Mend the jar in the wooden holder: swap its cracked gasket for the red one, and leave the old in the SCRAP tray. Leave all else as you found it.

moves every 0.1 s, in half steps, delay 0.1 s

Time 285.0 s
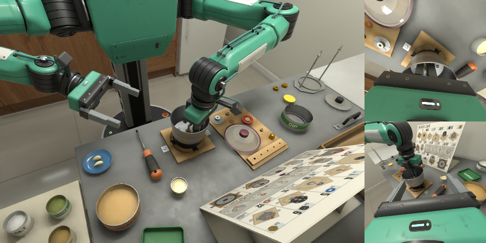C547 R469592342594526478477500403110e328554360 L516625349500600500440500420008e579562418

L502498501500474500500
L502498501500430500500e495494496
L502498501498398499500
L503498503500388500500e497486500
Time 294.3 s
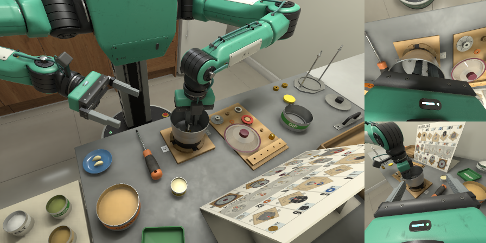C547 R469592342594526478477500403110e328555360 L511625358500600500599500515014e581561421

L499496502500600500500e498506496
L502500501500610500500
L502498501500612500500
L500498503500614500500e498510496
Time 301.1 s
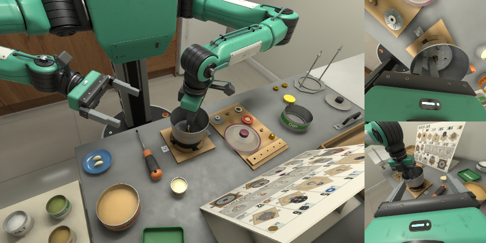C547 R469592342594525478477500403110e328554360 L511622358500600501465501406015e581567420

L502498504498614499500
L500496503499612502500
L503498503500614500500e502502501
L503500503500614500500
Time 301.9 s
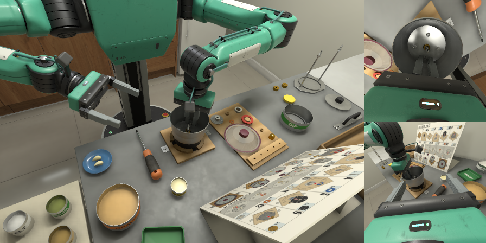C547 R469592342594526478477500403110e328555360 L511623359501600500409500541015e581569420

hold
hold
L500500503
hold
L500500503500500500485
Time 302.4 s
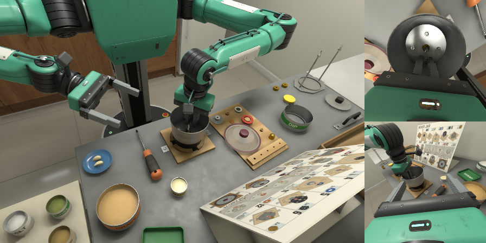C547 R469592342594526478477500403110e328555360 L511626359500600500410500543015e582571421

hold
hold
hold
L500500503500474500500e498492499
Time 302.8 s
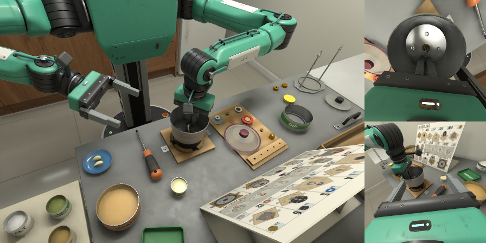C547 R469592342594526478477500403110e328555360 L511626359500600500410500543008e582571421

L500500503500430500500
L502500501500398500500
L502500501500388500500
L502500501500386500500e498496499
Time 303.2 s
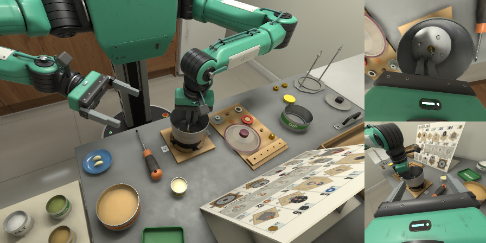C547 R469592342594526478477500403110e328555360 L511626359500600500400500491008e581570421

L503500503500386500500
L503502503498384499500
L503502503498384499500
L503502503500384497500e500494500
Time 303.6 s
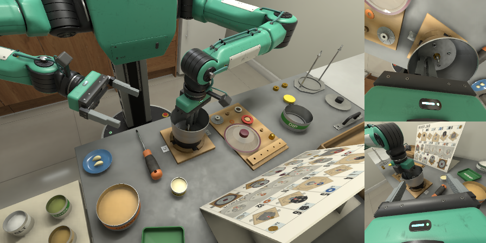C547 R469592342594526478477500403110e328555360 L511625359499600501439500421008e581569421

L503502503500386497500
L502502504500386497500
L502502504500386500500e500500500
L502502504500386500500
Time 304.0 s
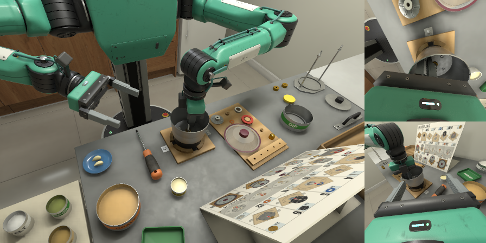C547 R469592342594526478477500403110e328555360 L511625359500600500508500400008e581569421

L502502504500386500500
L502502504500386497500e500494500
L503502505501386498500
L503502505500386500500
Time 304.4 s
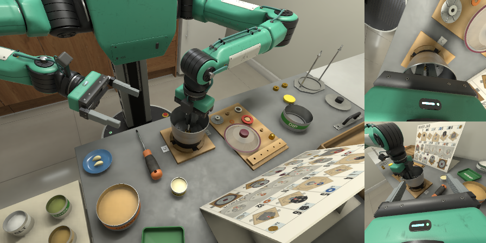C547 R469592342594526478477500403110e328555360 L511625359500600500585500447008e581568421

L503502505500386500500
L503502505500410500510e498496499
L500502506502456501507
L502500504502488501500
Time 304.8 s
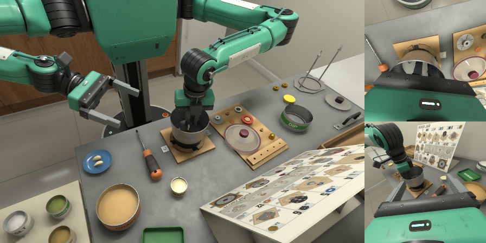C547 R469592342594526478477500403110e328554360 L511625359500600499599500514016e582567421

hold
L500494503
L500482500
L500476500498526499500
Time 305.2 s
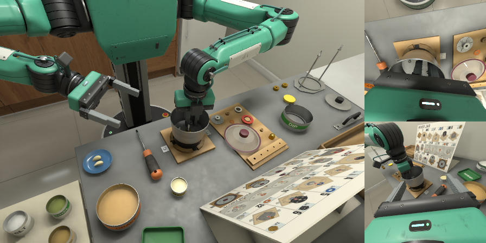C547 R469592342594526478477500403110e328555360 L511625359499600500599501516015e581567421

L500484503498570499500
L500496503500602500500
L502500501500612500500e500502500
L502498501500614500500
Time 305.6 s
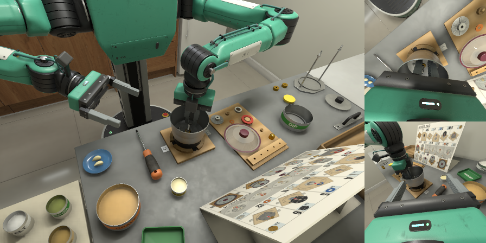C547 R469592342594526478477500403110e328555360 L511623359500600500597500474015e581567421

L500496503500614500500
L500498503500614500500
L500500503500614500500e500502500
L502500504500614500500
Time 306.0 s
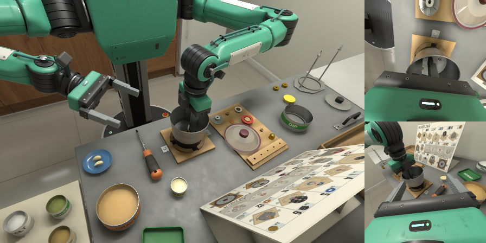C547 R469592342594526478477500403110e328555360 L511622358500600500536500407015e581568420

L502498504500614500500
L502498504500614500500e498508496
L503500503500612500500
L502500501499612502500e498502499
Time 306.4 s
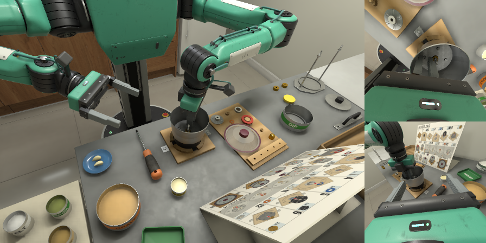C547 R469592342594526478477500403110e328554360 L511622358500600501455501411014e581568420

L502502504500614500500
L502496504498614499500
L502496504500614500500e498500499
L502498504499614502500
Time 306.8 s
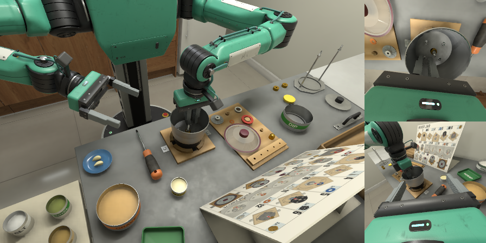C547 R469592342594526478477500403110e328555360 L511623358501600500407501463015e581569420

L500498503499614502500
L500506503500588500500
L502518504500544500500
L500520506500512500500
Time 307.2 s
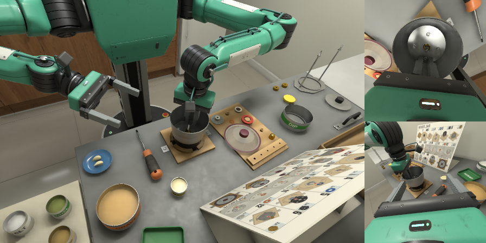C547 R469592342594526478477500403110e328555360 L511624359500600500409500541015e581570420

L502510504
hold
hold
L500500503500500500485
hold
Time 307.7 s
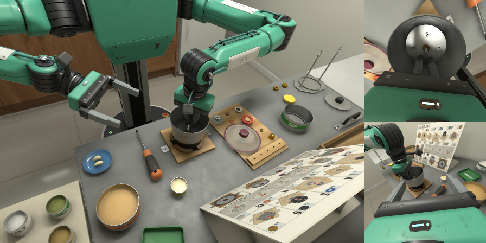C547 R469592342594526478477500403110e328555360 L511626359500600500410500543015e581572420

hold
hold
L500500503500474500500e500494500
L500500503500430500500
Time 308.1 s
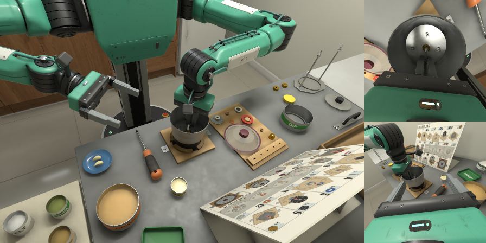C547 R469592342594526478477500403110e328555360 L511626359500600500410500543008e581572420

L500500503500398500500
L502500504500388500500
L502500504500386500500e498500499
L503500503500386500500
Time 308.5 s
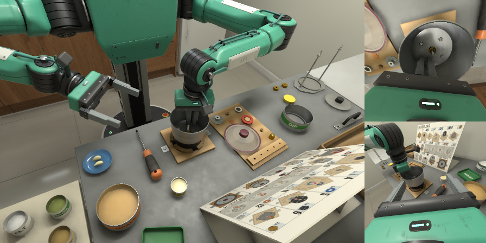C547 R469592342594526478477500403110e328555360 L511626359500600500402500481008e581571420

L503502503498384499500e498496499
L503502503498384499500
L503502503498386499500
L503502503500384497500e498498499
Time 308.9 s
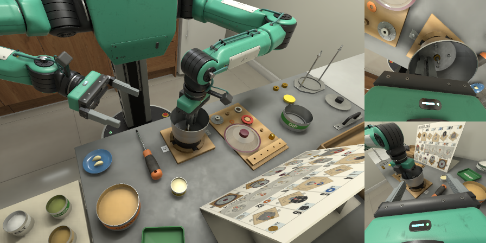C547 R469592342594526478477500403110e328554360 L511625359499600501439500421008e582571421

L503502503500384497500
L503502503498384499500
L503502503498386499500e500498500
L503502503500386500500
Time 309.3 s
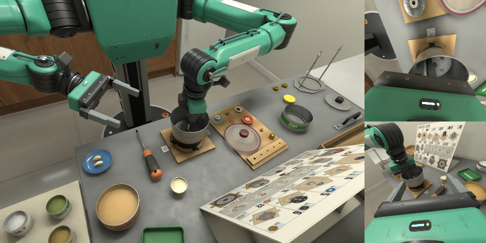C547 R469592342594526478477500403110e328555360 L511625359500600500528500404008e581571421

L503502503498384499500
L502500504500386500500e498498499
L502500504500386500500
L502500504501386498500
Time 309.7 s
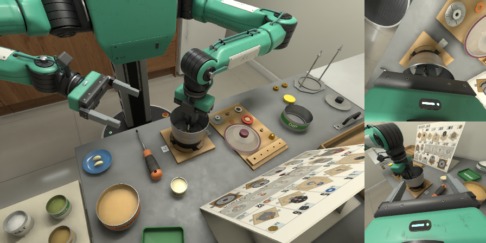C547 R469592342594526478477500403110e328555360 L511625359500600499585500447008e582570421

L502500504501410498510
L502500504500454500507
hold
hold
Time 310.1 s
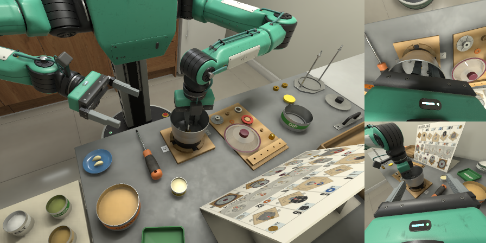C547 R469592342594526478477500403110e328555360 L511626359500600500599500515016e581570421

L502494504
L502482501e497486497
L500476500500526500500e495484496
L499484502500570500500e498490499
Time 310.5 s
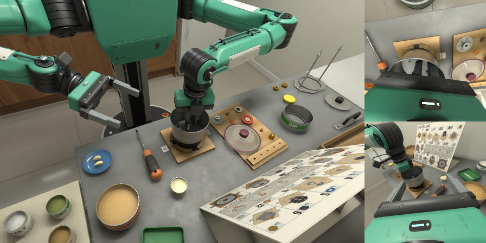C547 R469592342594526478477500403110e328554360 L511625359500600500599500516015e581569421

L500496503500602500500
L502498501500612500500
L502498501500614500500
L500498503500612500500e500502500
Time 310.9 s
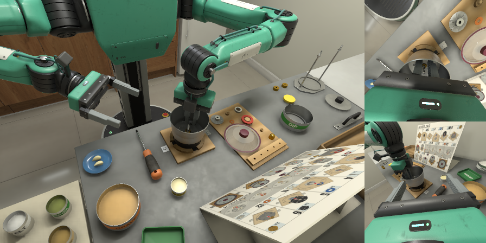C547 R469592342594526478477500403110e328555360 L511623359500600500593500463015e581568420

L500498503500614500500
L500498503500614500500
L502498504500614500500e500502500
L502500504500614500500
